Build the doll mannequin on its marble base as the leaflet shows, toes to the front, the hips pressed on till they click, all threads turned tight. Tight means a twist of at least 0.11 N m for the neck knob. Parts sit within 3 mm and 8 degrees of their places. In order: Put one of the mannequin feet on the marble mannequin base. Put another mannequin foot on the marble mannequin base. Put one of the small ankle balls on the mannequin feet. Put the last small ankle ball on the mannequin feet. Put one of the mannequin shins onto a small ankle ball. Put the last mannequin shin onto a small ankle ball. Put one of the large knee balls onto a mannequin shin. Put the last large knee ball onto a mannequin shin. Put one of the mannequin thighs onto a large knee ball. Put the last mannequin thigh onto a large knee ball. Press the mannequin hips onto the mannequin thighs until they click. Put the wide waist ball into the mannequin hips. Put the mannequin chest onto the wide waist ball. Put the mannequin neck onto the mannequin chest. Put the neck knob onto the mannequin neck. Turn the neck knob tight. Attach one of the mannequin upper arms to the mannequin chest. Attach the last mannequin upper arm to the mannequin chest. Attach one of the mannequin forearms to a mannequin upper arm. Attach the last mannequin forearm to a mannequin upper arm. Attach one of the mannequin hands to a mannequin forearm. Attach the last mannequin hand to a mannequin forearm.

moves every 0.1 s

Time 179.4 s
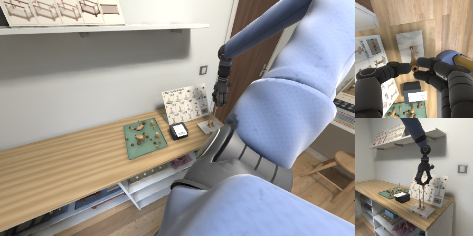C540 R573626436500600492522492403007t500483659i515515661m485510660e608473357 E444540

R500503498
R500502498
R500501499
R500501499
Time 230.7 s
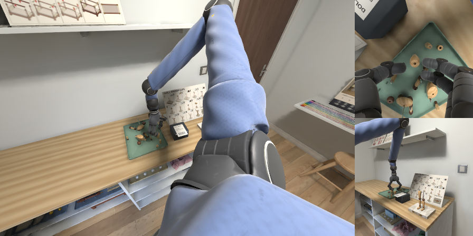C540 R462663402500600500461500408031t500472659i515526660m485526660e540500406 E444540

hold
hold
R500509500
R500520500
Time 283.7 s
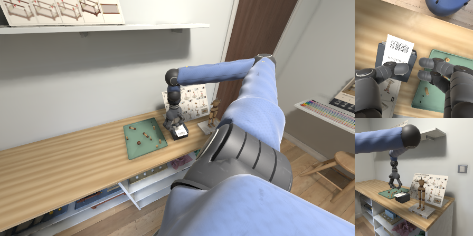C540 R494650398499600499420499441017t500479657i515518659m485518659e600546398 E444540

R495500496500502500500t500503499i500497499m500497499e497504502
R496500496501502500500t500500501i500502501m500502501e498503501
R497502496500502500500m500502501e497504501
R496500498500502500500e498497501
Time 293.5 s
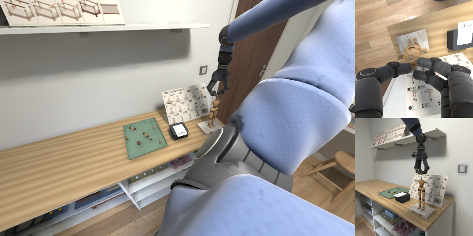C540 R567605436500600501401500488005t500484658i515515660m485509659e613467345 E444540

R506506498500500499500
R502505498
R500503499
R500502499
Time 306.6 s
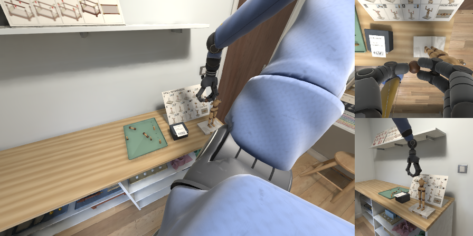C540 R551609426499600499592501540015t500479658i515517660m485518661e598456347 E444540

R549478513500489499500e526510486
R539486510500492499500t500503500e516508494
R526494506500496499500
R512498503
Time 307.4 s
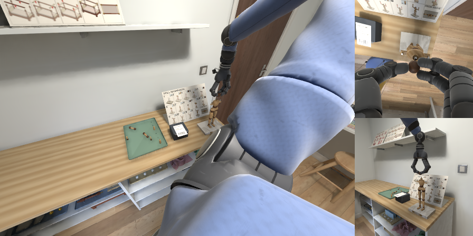C540 R569603432500600499586500551016t500478659i515517660m485517660e605458341 E444540

R500506507
R499506505
R499504501
R500503498
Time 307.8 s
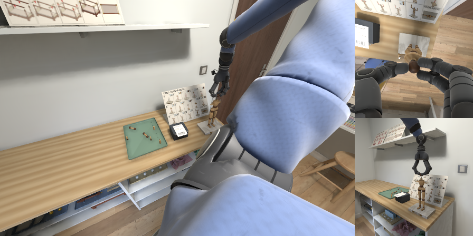C540 R569606434501600499586500551016t500478659i515517660m485517660e604460345 E444540

R500502497501500500500
R500502498
R500502498
R500502499
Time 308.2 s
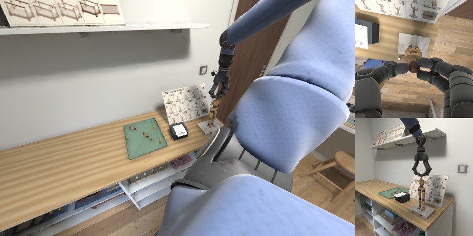C540 R569608434501600499586500551016t500478659i515517660m485517660e605460345 E444540

R500501499
hold
hold
hold
R500499498500500499500
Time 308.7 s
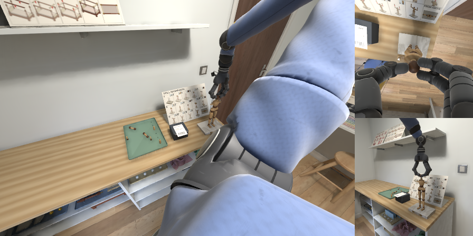C540 R569609434501600499586500551016t500478659i515516660m485517660e605461346 E444540

R500500498
R499500498
Rt500505498
hold
hold
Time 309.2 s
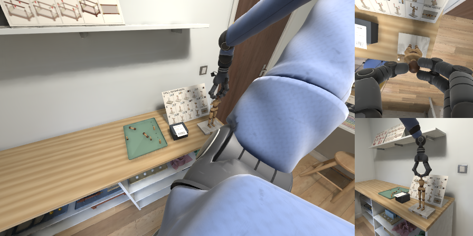C540 R569609434502600499586499551016t500479659i515517660m485517660e604461346 E444540

R500499498501521501500t500503498i500497498m500496497
R500499498501542502500t500503499i500498499m500496498
R501499498501549502500t500502499
R500499498500550501500m500496498
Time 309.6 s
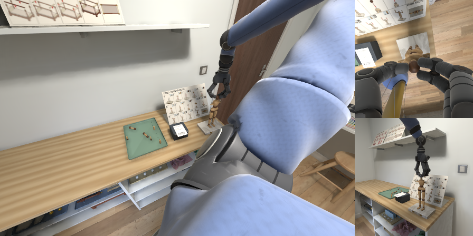C540 R569609434500600500600500503016t500478659i515517660m485517660e611466345 E444540

R500499498500549500500
R500499498500549500500i500499499m500497499
R499499498500549500500
R499499498500549500500
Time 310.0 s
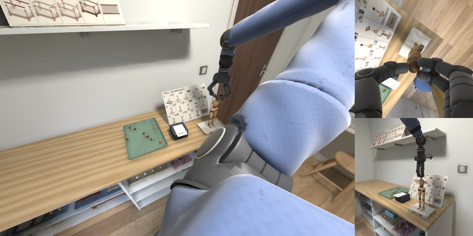C540 R569609434500600500575500433016t500478659i515517660m485517660e618472345 E444540

R500499499500549500500
R500499499500548500500
R499499498500547500500
R500499499500547500500e511520507
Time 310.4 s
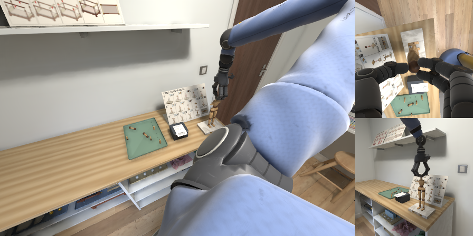C540 R569609434500600500510500400016t500478659i515517659m485517660e623479346 E444540

R500499499500547500500m500498499
R499499499500547500500
R499499499500547500500
R500499499500547500500
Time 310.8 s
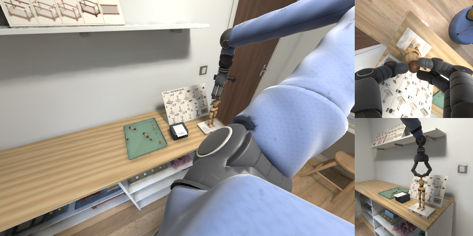C540 R569609434500600500441500419016t500478659i515517659m485517660e628486347 E444540

R500500499500546500500
R500500499500546500500
R500499499500547500500
R500499499500547500500
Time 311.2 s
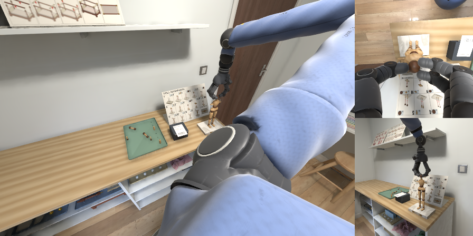C540 R569609434500600500402500478016t500478659i515517659m485517660e631492347 E444540

R499500499500547500500
R499500499500547500500
R500499499500547500500
R500499499500547500500e505516506
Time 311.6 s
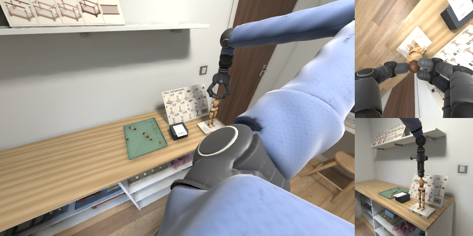C540 R569609434500600501413500549016t500478659i515517659m485517660e633497348 E444540

R500500499500547500500
R500500499500547500500
R500499498500547500500
R500499499500546500500
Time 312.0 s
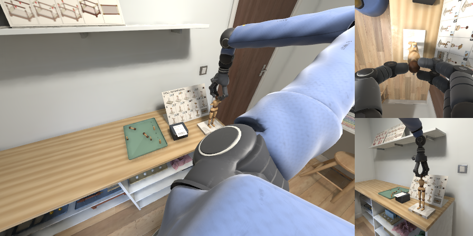C540 R569609434500600501467500594016t500478659i515517659m485517660e636502349 E444540

R500500499500547500500
R500500498500547500500
R500499498500534501500
R500499499500515500500
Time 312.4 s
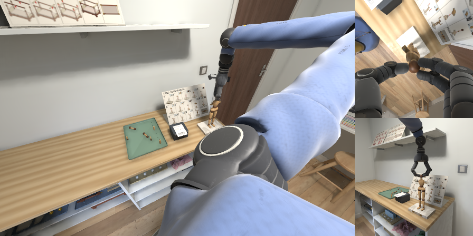C540 R569609434500600500530500595016t500478659i515517659m485517660e637506350 E444540

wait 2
Rt500502499i500499500m500498499
Rt500501500i500499500m500499500
Rt500499500i500501500m500501500
Rt500497500i500503500m500503500
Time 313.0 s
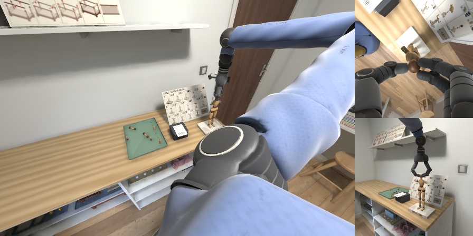C540 R569609434501600500533500594017t500478659i515517659m485517660e637506350 E444540

Rt500496500i500504500m500504500
hold
R499499498
Rt500501500i500501500m500502500
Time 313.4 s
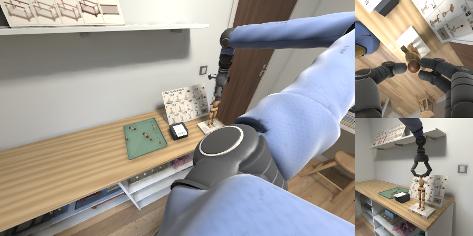C540 R569609434500600500533500594024t500474659i515521659m485521660e636506350 E444540

R499498499500495500500e501505502
R500498499500477500500i500501501
R500499499500460500500
R499499499500454500500t500501499
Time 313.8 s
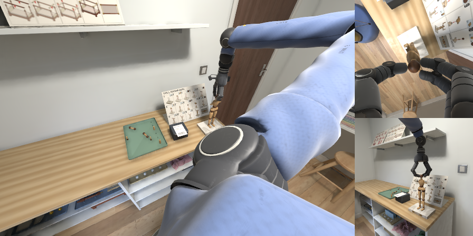C540 R569609434500600500500500600024t500475659i515522660m485522660e636505350 E444540

R499498499500454500500
R500498499500454500500
R500498498500454500500
R500499498500454500500e496495502
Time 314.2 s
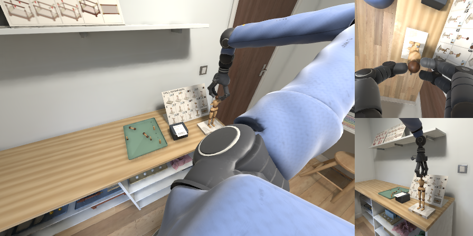C540 R569609434500600500435500576023t500476658i515522660m485522660e634499349 E444540

R500499499500454500500
R499499500500454500500
R499498499500454500500
R499498498500453500500
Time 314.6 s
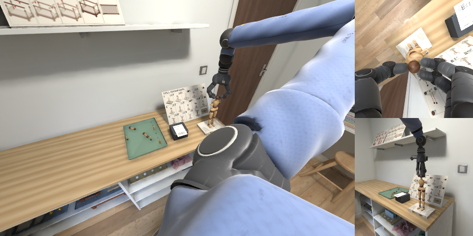C540 R569609434500600500401500515023t500476658i515522660m485522660e632495348 E444540

R500498498500453500500
R500498499500452500500
R499498499500452500500
R499498499501452500500
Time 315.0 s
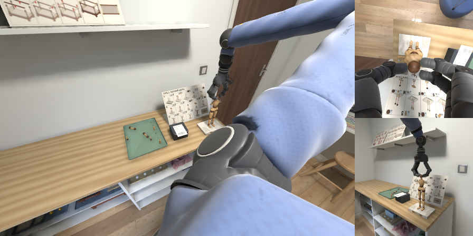C540 R569609434500600499417500444023t500476658i515522660m485522660e629489348 E444540

R500498499501452500500e493491501
R500498499500452500500
R500499499500452500500
R500499499500452500500
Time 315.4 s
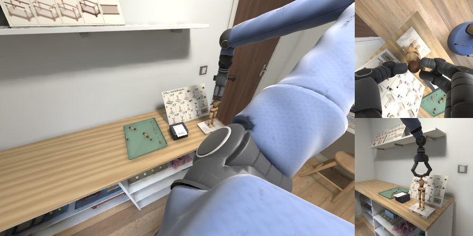C540 R569609434500600500477500403023t500476658i515522660m485522660e625483347 E444540

R500498498500452500500
R499498498501451500500
R499498498501452500500
R500498498500452500500e490491502
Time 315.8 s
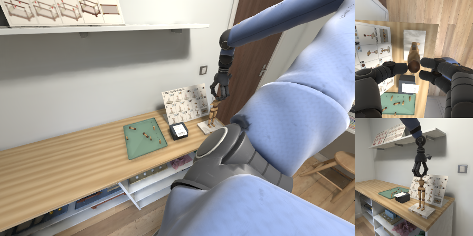C540 R569609434500600500549500413023t500476658i515522660m485522660e620476346 E444540

R500498499500452500500
R501499499500452500500
R501498499500452500500
R500498498500452500500
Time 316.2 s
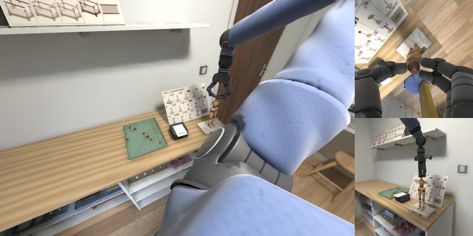C540 R569609434500600500595500470023t500476658i515522660m485522660e614469346 E444540

R499499498500451500500
R500498499500452500500
R500498499500452500500
R500498499500454501500
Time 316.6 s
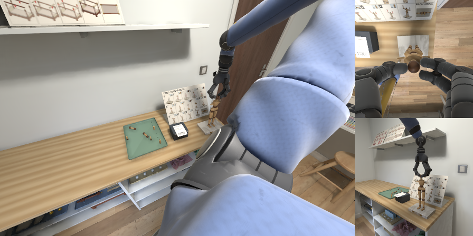C540 R569609434501600500590499543023t500476658i515522660m485522660e606462346 E444540

R500498499500470501500
hold
hold
hold
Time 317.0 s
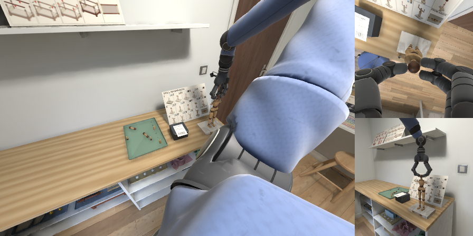C540 R569609434500600500576500565023t500476658i515522660m485522660e604460346 E444540

R499499498501500500500
R498499497t500504500i500495500m500496500e503505505
Rt500505500m500495500e503506506
R499499498500500500500i500495500m500495500
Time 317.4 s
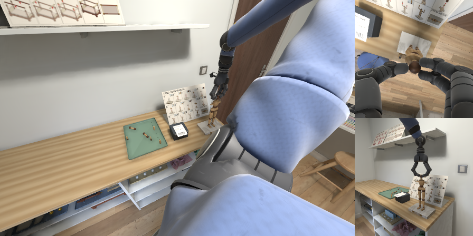C540 R568610434500600500576500565018t500479658i515519660m485520660e605460345 E444540

R500499499t500499500i500499500m500500499
Rt500500499i500499499m500498499
Rm500499499
R500499498500503500500t500502499i500499499m500498499
R499499499500521500500
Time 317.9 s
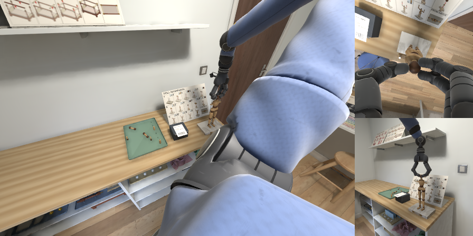C540 R569610434500600500577500564017t500479658i515518660m485519660e605460346 E444540

R499499499500539500500
R499499499500547500500t500501500
R500499499500549500500
R499499499501548500500i500498499m500497499
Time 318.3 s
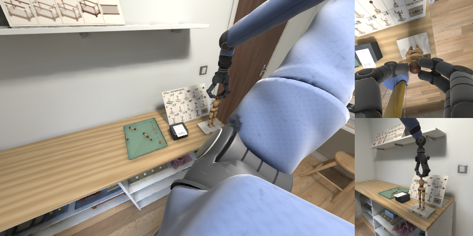C540 R568610434500600500599500511017t500479658i515518660m485520660e611466346 E444540

R499499499501548500500
R500499499500548500500e516522506
R500499499500548501500
R500499500500549500500
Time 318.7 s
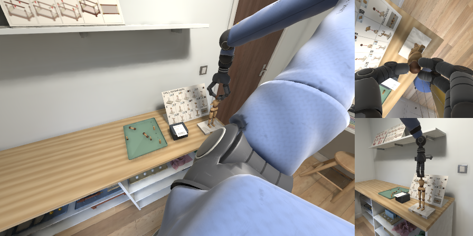C540 R569609435500600500575500434017t500479658i515518660m485520660e618474346 E444540

R500499499500549500500
R499499499500548500500
R500499500500548500500
R500499500500548500500
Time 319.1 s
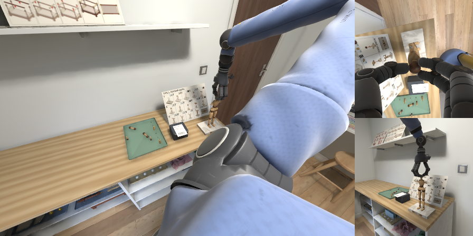C540 R569609435500600500510500400017t500479658i515518660m485520660e623480347 E444540

R500499499500548500500
R500499499500548500500
R500499499500549500500i500499500
R500499499500549500500
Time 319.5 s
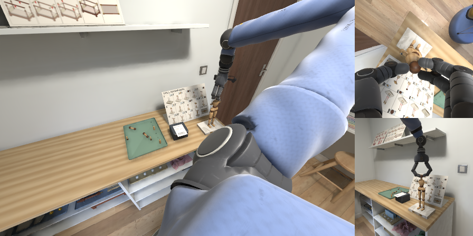C540 R569609434500600500439500420017t500479658i515518660m485520660e628487347 E444540

R500499499500548500500
R500500499500547500500
R500499499500547500500
R500499499500546500500
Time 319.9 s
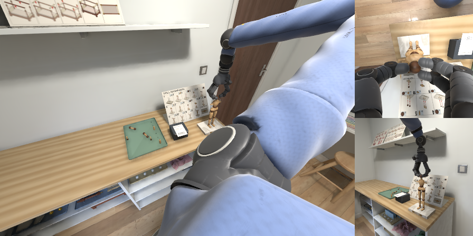C540 R569609434500600500402500482017t500479658i515518660m485519660e631492348 E444540

R500500499500546500500e506517506
R500500499500546500500
R500499499500546500500
R500499499500547500500
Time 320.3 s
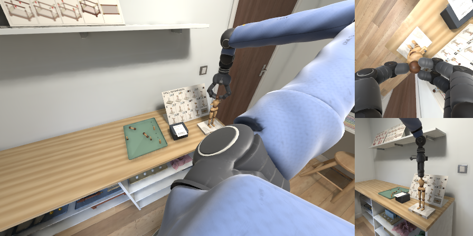C540 R569609434500600500413500550017t500479658i515518660m485519660e634498348 E444540

R500500499500547500500
R500500498500546500500
R500499498500546500500
R499500498500546500500
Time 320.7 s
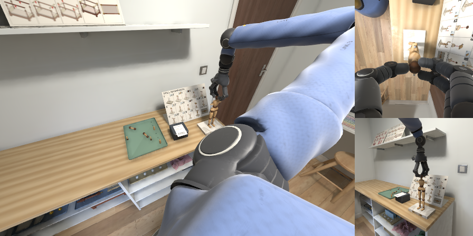C540 R569609434500600500468500595017t500479658i515518660m485519660e636502349 E444540

R499500498500546500500e503514506
R500499498500546500500
R500500499500534500500
R500500498500515500500
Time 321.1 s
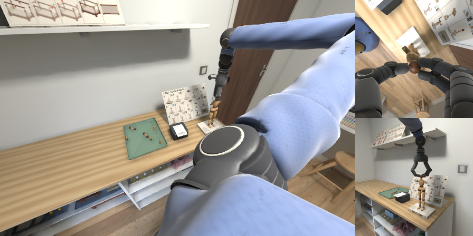C540 R569610434500600500531500595017t500479658i515518660m485519660e637507350 E444540

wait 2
R500498499500500500500
hold
R500499498
hold
R500498499
hold
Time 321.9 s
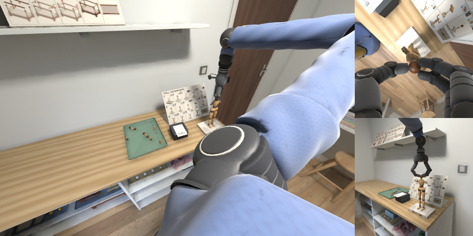C540 R569609434500600500534500594017t500479658i515518660m485519660e637507350 E444540

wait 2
Rm500498499
Rt500501500m500499500
Rt500499500i500501500m500501500
Rt500498500i500502500m500502500
Rt500497500i500503500m500503500
hold
Rt500499500i500503500
R499499498
hold
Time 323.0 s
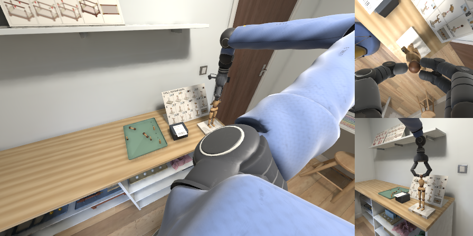C540 R569609434500600500534500594023t500476658i515522660m485522660e637507350 E444540

R500499499500487500500
R500499499500470500500
R500499498500461500500
R501499498500457500500
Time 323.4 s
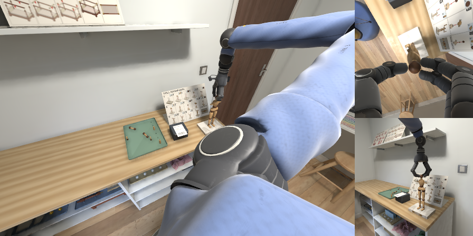C540 R569610434500600500497500600023t500476658i515522660m485522660e636504349 E444540

R501499499500455500500
R501498499500454500500e496494501
R500498499500454500500
R500499499500454500500
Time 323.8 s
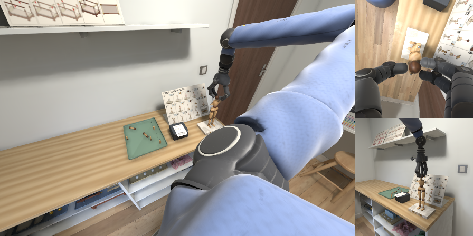C540 R569610434500600500433500574023t500476658i515522660m485522660e635500349 E444540

R501499500500453499500
R500498500501454500500
R500498500500454500500
R500498499500454500500e494493503
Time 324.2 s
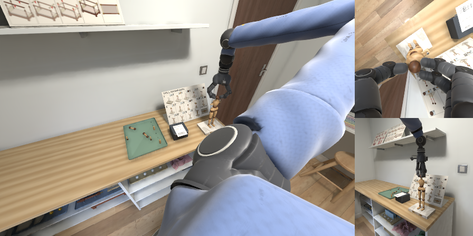C540 R569610434500600500401500511023t500476658i515522660m485522660e632494348 E444540

R499499500500454500500
R499499500500454500500
R499498499500453500500
R499498499501452500500
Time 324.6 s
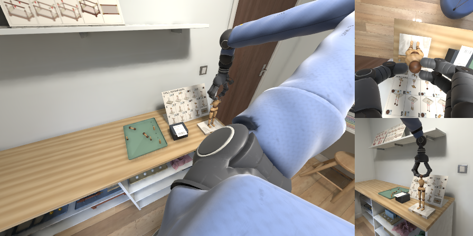C540 R569610434500600500418500443023t500476658i515522660m485522660e629489348 E444540

R499498499501452500500
R499498500500452500500
R499499500500452500500
R499499499500452500500e491491503
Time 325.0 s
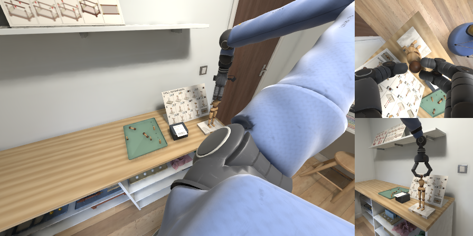C540 R569610435500600500478500402023t500476658i515522660m485522660e625483348 E444540

R499498499500452500500
R499497499500451500500
R499498498501452500500
R499498498501452500500
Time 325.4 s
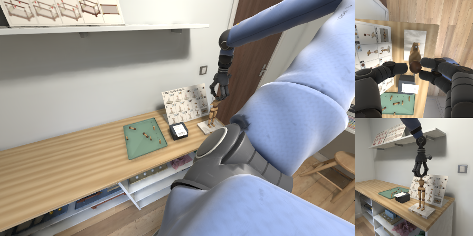C540 R568610435500600500551500414023t500476658i515522660m485522660e620476347 E444540

R499498498500452500500
R499499498500452500500
R499499498500452500500e489490502
R500498497500452500500
